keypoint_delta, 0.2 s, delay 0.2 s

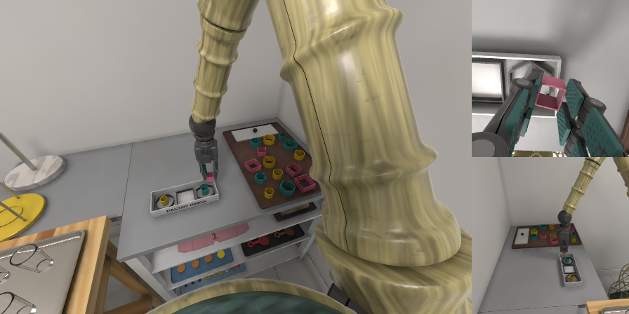R -106 537 522, 1 100 -1, 100 -1 9, 29. Base. Head -24 41. Camera 1478, 0 66 75, 100 0 0

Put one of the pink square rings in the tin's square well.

R417509460507499492495499507 B500500500
